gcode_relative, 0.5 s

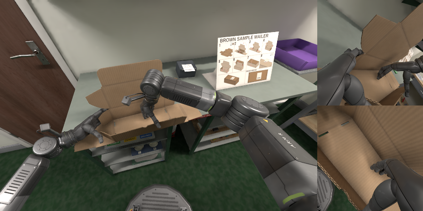R 417 60 884, -35 -28 -90, 70 55 -45, 96, tips 15 -25 118, 21 106 124, 4 108 125, -12 107 122, -28 103 103. L 375 237 911, 10 -99 -10, -99 -10 7, 96, tips 11 37 105, 22 -130 107, 4 -131 108, -13 -131 105, -31 -125 83. Base. Head 3 45. Camera 97 6 1357, 66 4 -75, 6 -100 0

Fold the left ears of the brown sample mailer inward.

T1 G91 G1 X-0.3 Y0.1 Z0.0
T1 M100 (thumb) -1.0 3.5 1.6
T1 M100 (middle) -0.2 -1.0 0.2
T2 G91 G1 X-1.6 Y1.2 Z-9.2 A1.6 B-3.2 C-2.2 S96.0
T2 M100 (thumb) 2.8 -1.4 1.0
T2 M100 (index) -1.2 0.6 1.3
